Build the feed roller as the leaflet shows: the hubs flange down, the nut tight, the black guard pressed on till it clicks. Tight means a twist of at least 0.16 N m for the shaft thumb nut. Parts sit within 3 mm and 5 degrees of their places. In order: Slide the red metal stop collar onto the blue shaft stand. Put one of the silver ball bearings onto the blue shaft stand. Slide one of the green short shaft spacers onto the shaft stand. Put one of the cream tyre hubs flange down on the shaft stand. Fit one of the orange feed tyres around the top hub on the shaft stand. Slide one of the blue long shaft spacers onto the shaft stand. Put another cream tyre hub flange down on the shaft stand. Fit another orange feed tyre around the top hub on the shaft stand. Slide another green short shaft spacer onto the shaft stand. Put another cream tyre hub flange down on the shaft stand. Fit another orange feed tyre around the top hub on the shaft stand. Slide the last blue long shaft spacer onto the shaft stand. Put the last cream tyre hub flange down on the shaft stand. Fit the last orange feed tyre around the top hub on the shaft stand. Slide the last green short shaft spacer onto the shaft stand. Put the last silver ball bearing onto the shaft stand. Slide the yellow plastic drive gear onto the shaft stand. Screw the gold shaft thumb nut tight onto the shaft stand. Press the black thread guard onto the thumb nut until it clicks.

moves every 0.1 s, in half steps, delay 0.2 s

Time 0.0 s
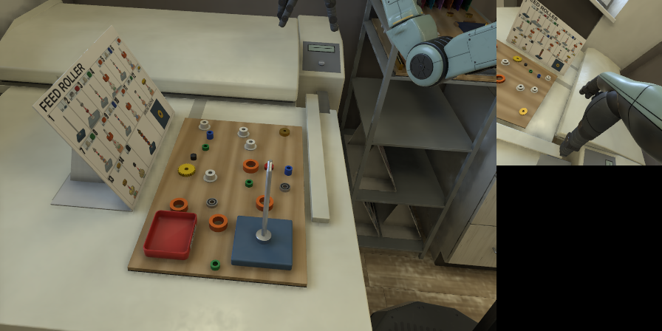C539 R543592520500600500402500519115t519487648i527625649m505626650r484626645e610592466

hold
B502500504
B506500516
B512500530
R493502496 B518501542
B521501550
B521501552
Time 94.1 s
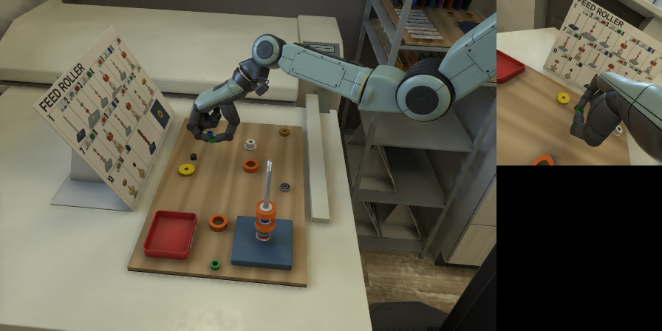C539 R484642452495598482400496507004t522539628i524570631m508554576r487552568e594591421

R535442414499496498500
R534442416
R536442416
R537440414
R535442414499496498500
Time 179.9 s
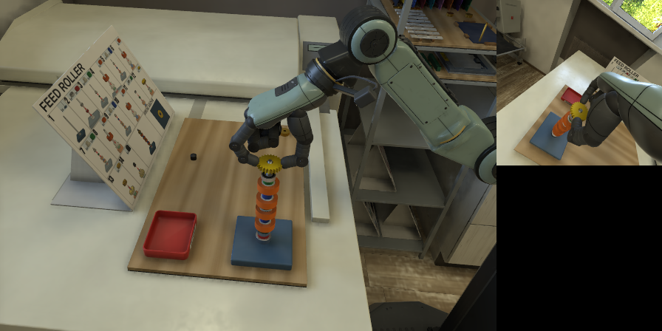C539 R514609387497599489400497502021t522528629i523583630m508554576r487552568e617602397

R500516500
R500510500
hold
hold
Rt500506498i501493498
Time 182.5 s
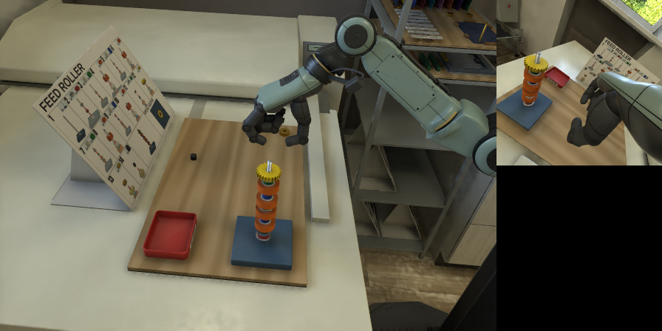C539 R520623426497600492400497497022t522527629i523584630m508553589r487548579e622603404

R520538590506494500500t500502500i500498500m500499500r500500499
R520540590507494498500t500500501i500502501m500500501r500500501
R523540588505494497500i500501500
R522540590504496499500t500499500
R520538590504496499500
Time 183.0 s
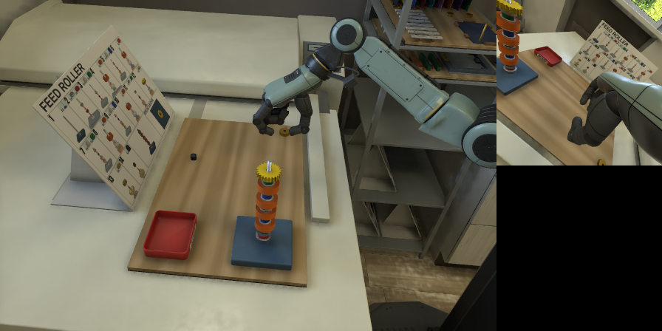C539 R525634451499600495400498491020t522529629i523583630m508552589r487548579e620602411

R520538590504496499500
R522538590506496500500
R522540590507496498500
R521538588504496499500
R520536582502496499500
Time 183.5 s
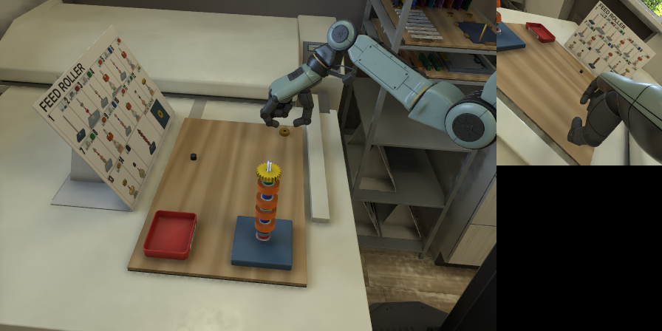C539 R531646479500600499401500486020t522529629i523584630m508553589r487548579e616599422

R519532571502498499500
R513522555
R507514535
R504506516
hold
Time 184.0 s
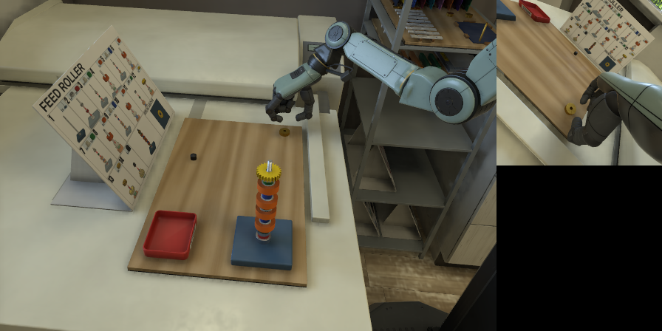C539 R534653494500600499401500485020t522529629i523584630m508553589r487548579e612594434

R500498500
hold
R498502500
R492508492
R486512482
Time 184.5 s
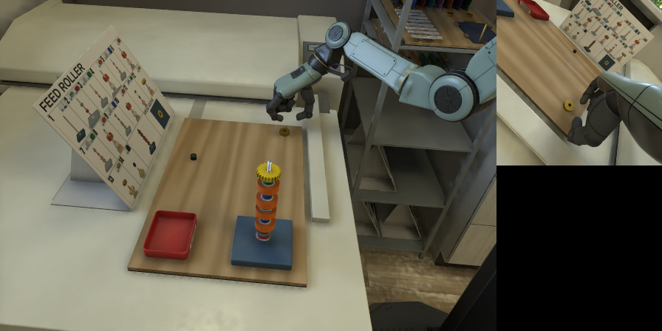C539 R535653495500600500401500485020t522529629i523584630m508553589r487548579e612594434

R484514475
R486516476
R489522485
R497524495
R500522500
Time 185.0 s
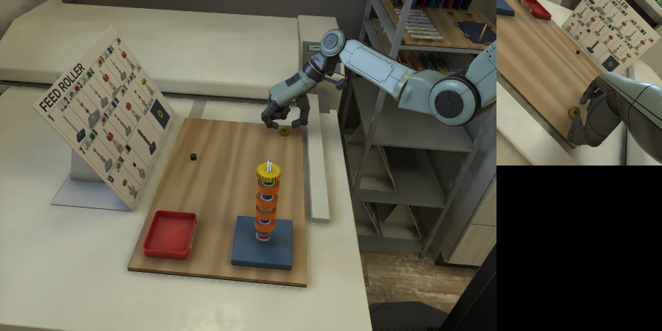C539 R531658489501600500401501485020t522529629i523584630m508553589r487548579e612595431

R502518500
R500510500
hold
hold
Rt500502500i500499501
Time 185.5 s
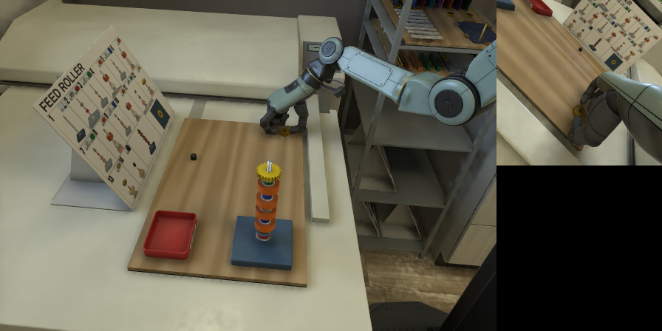C539 R531661490500600500401500485020t522529629i523583630m508553589r487548579e612595431

Rt500505500i500496501
hold
Rt500499500i500496501
Ri501495500
R504504499
Ri500495500
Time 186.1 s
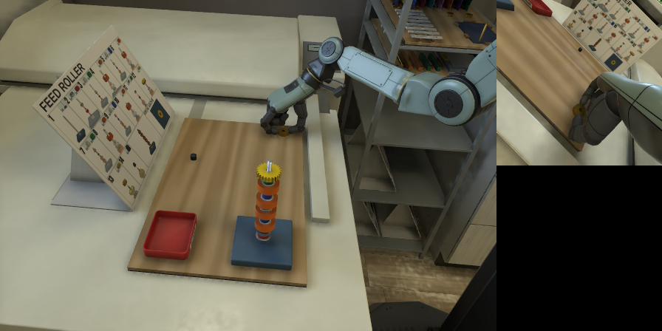C539 R530661490500600500401500485017t522530629i523580630m508553589r487548579e612595431

Rt500502500i500499500
Rt500505499i500497499m500500497r500501497
Rt501507498i501496498m500500496r500500496
hold
Rt501505499i501494499m500500496r500500497
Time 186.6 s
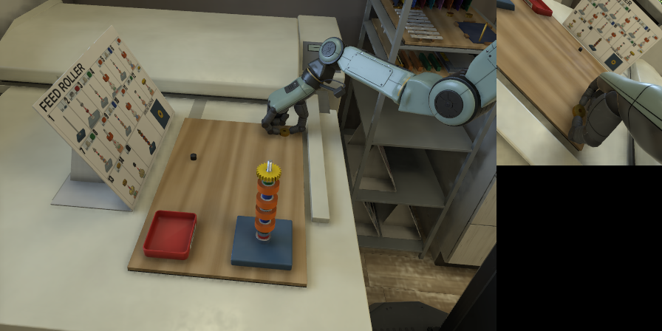C539 R531661490500600500401500485013t522532628i524577630m508553587r487549577e612595431

Rt500505499m500500496r500500497
Rm500500496r500500497
Rm500500496r500501497
R500500500m500500496r500501497
R500484500
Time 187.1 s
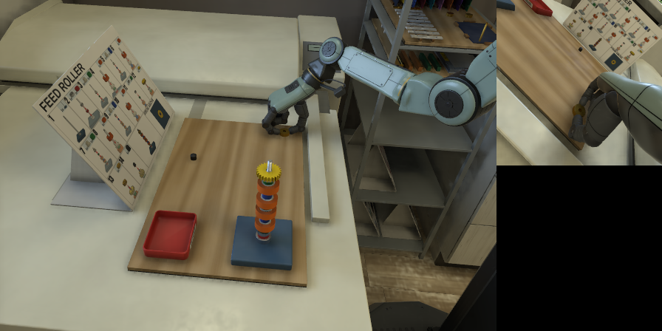C539 R531661490500600500401500485012t522533629i524577630m508553581r487549572e612595431

R500464494i501494498m500501497r500501497
R493446469500496500500
R488440441500494500500
R484442419500490500500i501494497m500500499r499501498
R480446408500486500500
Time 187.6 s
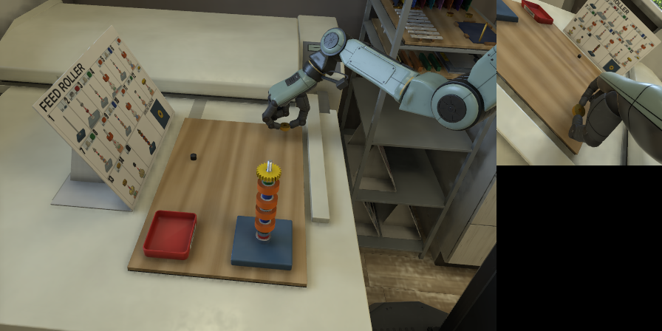C539 R530651483500600500402500483013t522534629i524577631m508554577r487550569e613597427

R479446404498482500500
R481448406498480500500
R481448406498478500500
R481446404498478500500
R481446406498476500500
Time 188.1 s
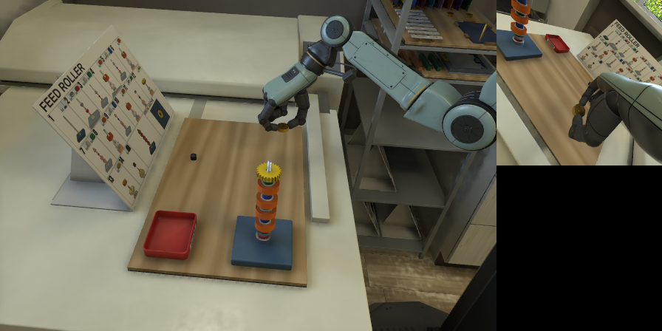C539 R525636457500600501406500466012t522534629i524577630m508554576r486551567e615600417

R479446406496476499500
R479446404496474499500
R479446406498474500500
R479446406498476500500
R481446404498478500500
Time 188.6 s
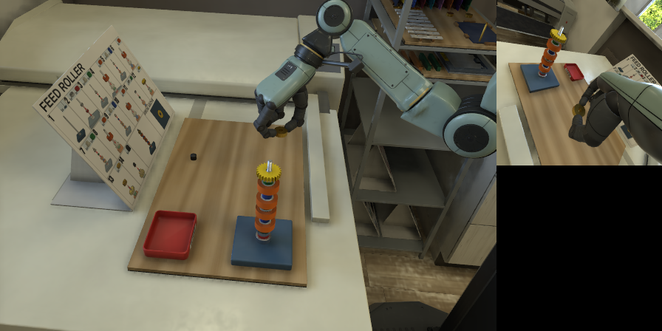C539 R521621431500600501416501446012t522534629i524577630m508554576r486551567e611600412

R481446404498478500500
R479446406498478500500
R479446406496480501500
R481448406496482501500
R482456409498486500500
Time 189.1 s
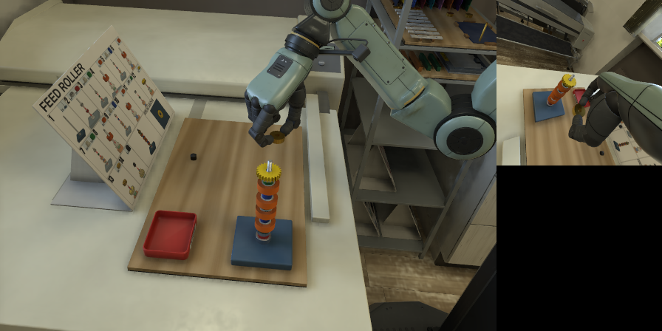C539 R516606405500600501428501430012t522534629i524577630m508554576r486551567e602597408

R484468417498490500500
R489496448t500503498i501495498
R493520478
R499520496t500504498i501494497
Rt500502499i501495498
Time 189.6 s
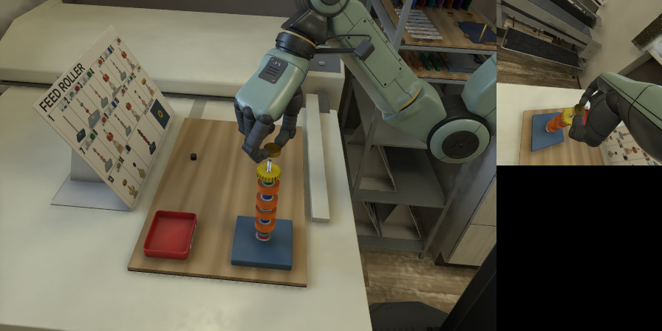C539 R513602387500600500434501425012t523534629i524577630m508554576r486551567e597596403

Rt499501499i500496498r500500501
Rt499500499i500497499m500500502r501500502
R499500498m500500503r501499503
R498502500m500499503r500499503
R496504501m500499503
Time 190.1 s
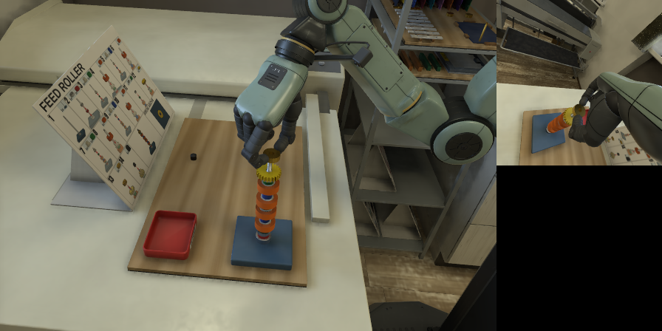C539 R513603387500600500434500425013t522533629i523577630m508554578r487551569e598596403

R498510501
R500512500
R500514500
R500514500
R500514500
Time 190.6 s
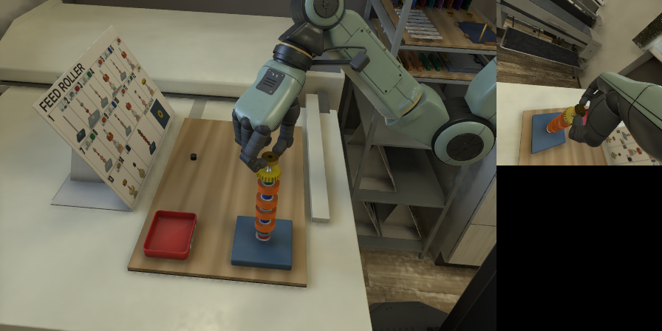C539 R513606388500600500434500425013t522533629i523577630m508553580r486550571e599597403

R500514500
R500512500
R500508498
Rr500500501
Rt501502499i501496498
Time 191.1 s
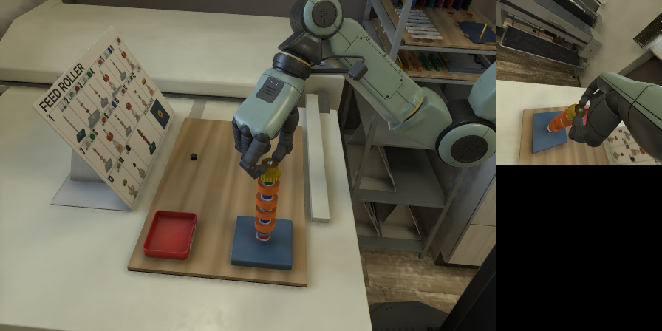C539 R513609388500600499434500425013t522533629i523577630m508553580r486550571e601597403

R498502500t501503499m500501498r500500499
Ri501495498m500501497r500501497
R499502498502504500500t500504498
R500502498502532500500i501494498m500500498r500501498
R500502498500562500500t500504498m500500498
R500500498500576500500
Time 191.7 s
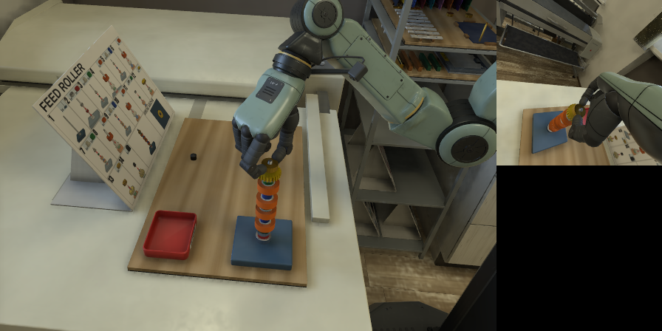C539 R513609388500600500427500432012t522533628i524576630m508554577r486551569e603598402

R500500498500578500500
R500500498502578500500
R500500498502578500500
R499500498502578500500
R499500498502578500500
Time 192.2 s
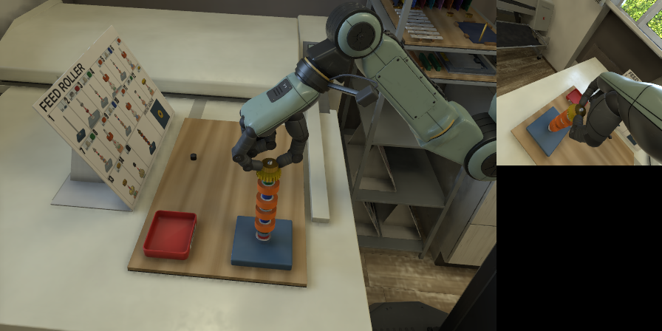C539 R514609388501600500400501491012t521534629i524577630m508554576r486551568e613601396

R499500498502578500500
R499500498502578500500
R499500498502580500500
R499500498502574499500
R497498497502546499500
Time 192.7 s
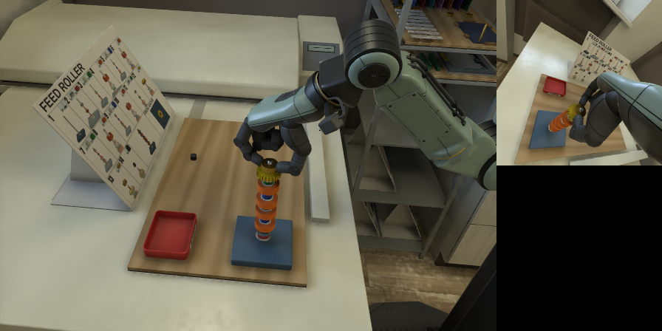C539 R514609388500600499420500560012t521534629i524577630m508554576r486551568e609600389

hold
R498498500500502500500
hold
R496500499t502503499i501496499r500500499
Rt500501500i500499500r500500499
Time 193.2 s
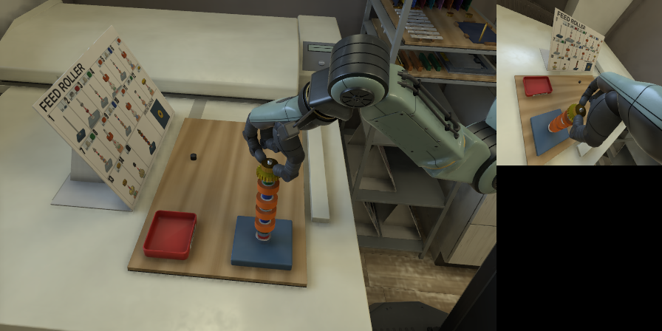C539 R515609388500600500440500580012t521534629i524577630m508554576r486551568e605599387

R496500499500494500500t500499500i500501500r500500501
R496500499500468500500r500500501
R498500501500442500500t500499499
R499500504500428500500t500499500i500501500
R499500504500420500500
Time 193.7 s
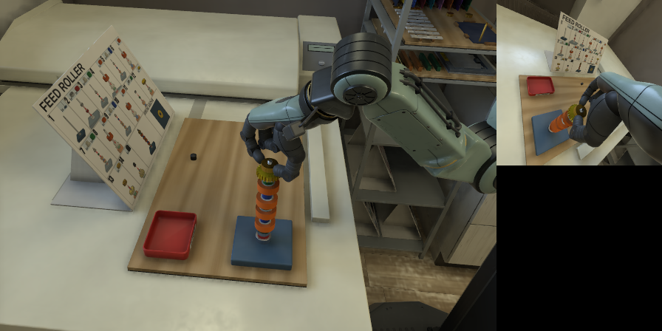C539 R514609387500600500423500564014t521532629i524578630m508554576r486551568e609600389

R498500501498418500500
R498500501498420501500
R498500501498422501500
R498500501498422501500
R496498501500420500500t499500499
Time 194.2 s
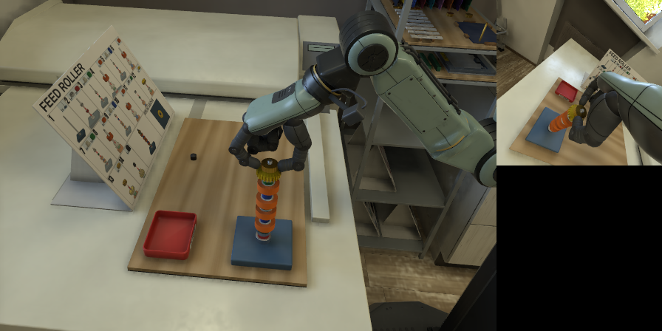C539 R514609388501600500400501500016t521531629i524579630m508554576r486551568e613601396

R496498501500418500500
R496500499498416500500
R498500500498422500500t501500500i500497500m500499514r501497511
R498498500498438500500i500495500
R498498500499460498500
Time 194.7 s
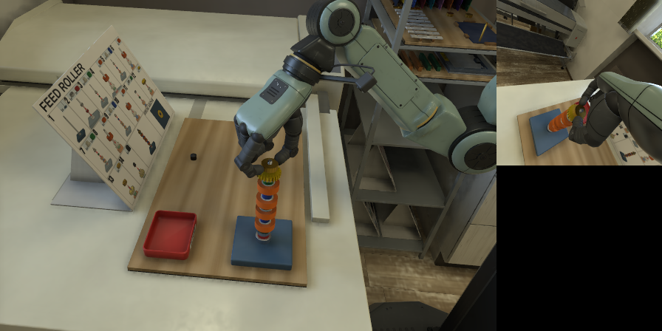C539 R513609387500600501429500430016t521531629i524579630m508553576r486551569e602598402

R500500500499482498500i500498500
R502500500498504500500t500503499i500499499m499500500
R502500500500528500500t500505498i500497498m500500497r500500497
R501500502500550498500t500507498i501495498m500499496
R502500500500570500500t501505498i501495498m500500496r500500496
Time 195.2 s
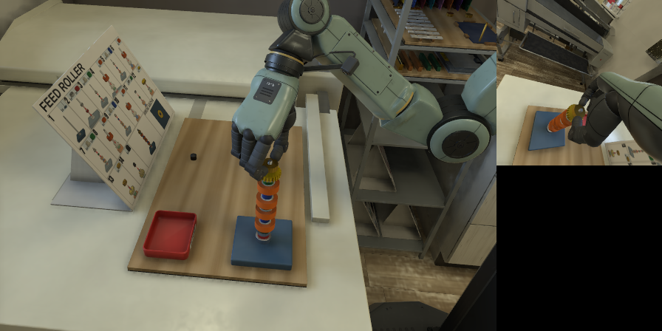C539 R513609388500600500440500420013t522532629i524576630m508552589r487548579e599597403

R500500500500580500500m500500496r500500497
R502498499500582500500m500500496r500500497
R500500498502580500500m500500496r500500497
R500500498502580500500i501494497m500500496r500500497
R500498498502580500500m500500496r500501497
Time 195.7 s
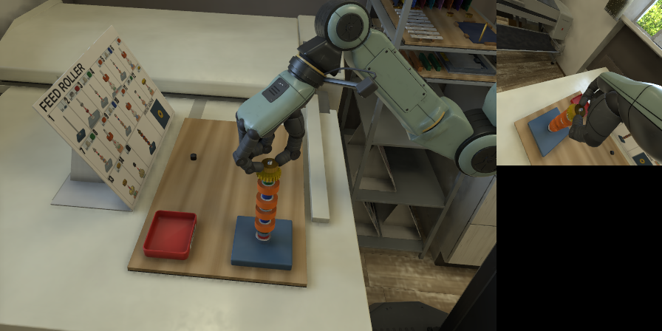C539 R513609388501600499404501472011t522534629i524576631m508552583r487549574e612601397

R500500498502578500500m500500496r500501497
R499500496502580500500
R499498496502582500500t500503498m500501498r500501498
R499498496502578499500
R497498495502570499500
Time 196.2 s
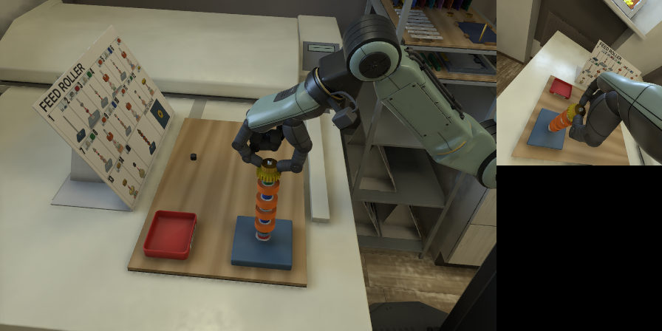C539 R514609388500600499411501546011t522534629i524576630m508552577r487550570e611601391

R497498497502550499500i501494498m500501499r499502499
R499498498502522499500
hold
hold
Rt501502499i501495498
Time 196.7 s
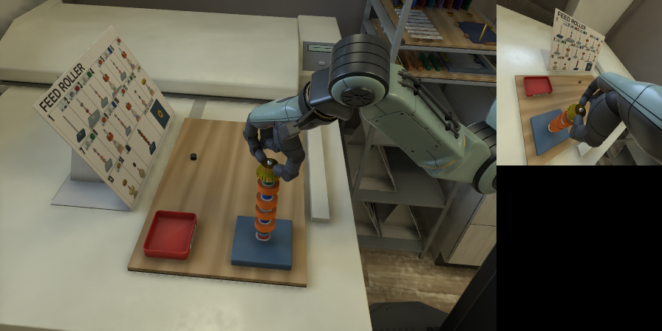C539 R515609388500600500440500580012t521534629i523577631m508554576r486552568e605599387

R496500499500494500500t500501500i500499500
R496500499500468500500t500499500i500501500
R496498499500442500500
R496500501498426500500t500499500i500501500
R497500503498420500500t500499500
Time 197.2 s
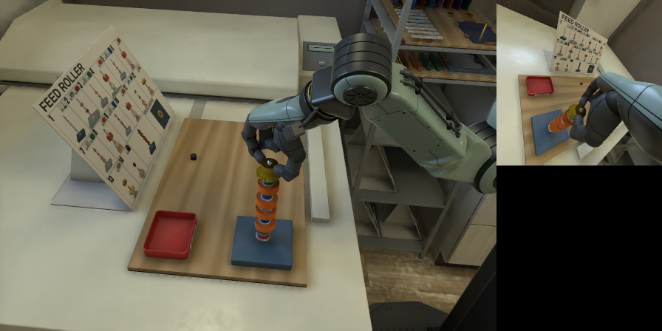C539 R514609388500600500428500569014t521533629i523578631m508554576r486552568e609600389

R499500504500418500500t500498500i500501500
R498500501500418502500t499499499
R498500501498420501500t499499499
R498500501498420500500
R498500500498420500500
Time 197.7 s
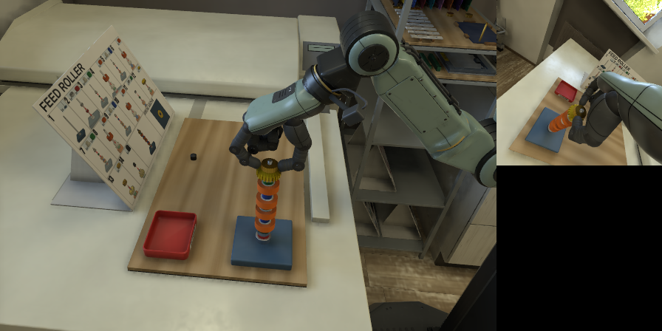C539 R514609388500600501400500500017t521531629i523579631m508554576r486552568e613601396

R498500500498418500500
R498500500498416500500t500501500
R498500500498422500500t501500500i500496499m500498514r501496512
R498500500498438500500i500494499
R498498500498460500500
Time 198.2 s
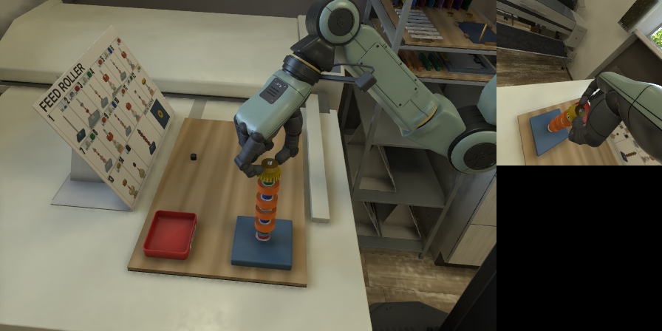C539 R513609387500600501429500430017t521531629i523579631m508554576r486552568e601597402

R500498500500482500500t501501500i500499500
R502500500500504498500t500504499i500499499m500501499r500500499
R502500500500528498500t501506499i501496498m500500496r500500497
R502500500500550500500t500506498i501495497r500500496
R502500500500568500500m500500496r500500496
